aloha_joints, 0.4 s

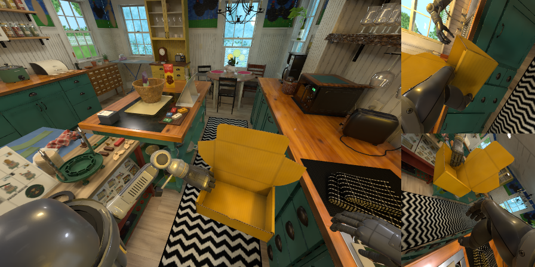R joints 91 49 -70 113 89 -77 -58, 423 -266 193, 38 8 -92, 41 88 25, 56, tips 15 11 124, 21 82 125, 4 82 125, -13 83 122, -27 85 109. L joints 76 40 -75 105 85 -77 -88, 446 171 123, 46 -21 -86, 10 98 -18, 4, tips 11 -37 122, 21 -56 124, 4 -54 126, -12 -54 122, -29 -57 110. Torso joints 638. Base. Head 26 36. Camera 111 39 660, 73 35 -58, 43 -90 0
[1.324, 0.694, -1.314, 1.825, 1.485, -1.336, -1.536, 0.04, 0.011, -0.037, 0.122, 0.021, -0.056, 0.124, 0.004, -0.054, 0.126, -0.012, -0.054, 0.122, -0.029, -0.057, 0.110, 1.581, 0.851, -1.214, 1.980, 1.546, -1.346, -1.013, 0.58, 0.015, 0.011, 0.124, 0.021, 0.082, 0.125, 0.004, 0.082, 0.125, -0.013, 0.083, 0.122, -0.027, 0.085, 0.109, 0.638, 0.000, 0.000, 0.000, 0.449, 0.620]

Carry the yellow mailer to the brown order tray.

[1.323, 0.694, -1.312, 1.818, 1.492, -1.337, -1.541, 0.00, 0.013, -0.058, 0.113, 0.020, -0.044, 0.118, 0.005, -0.045, 0.121, -0.012, -0.048, 0.119, -0.028, -0.056, 0.109, 1.575, 0.853, -1.215, 1.978, 1.543, -1.344, -1.010, 0.59, 0.015, 0.011, 0.124, 0.021, 0.082, 0.125, 0.004, 0.082, 0.125, -0.013, 0.083, 0.122, -0.027, 0.085, 0.109, 0.638, 0.076, -0.021, 0.124, 0.448, 0.620]
